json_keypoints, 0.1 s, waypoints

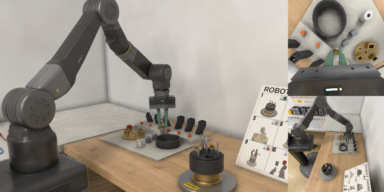R 653 -30 72, 0 0 -100, -70 72 0, 17. Base. Camera -393 -896 466, 72 67 -19, 67 -74 -4
{"arm": {"points": [652.9, -29.6, 192.3, 665.7, -43.4, 72.4, 640.0, -16.9, 72.3]}, "base": [0.0, 0.0, 0.000]}

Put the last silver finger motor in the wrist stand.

{"arm": {"points": [652.0, -32.5, 202.0, 658.9, -39.2, 82.0, 644.9, -24.9, 82.1]}, "base": [-0.1, -0.1, 0.000]}
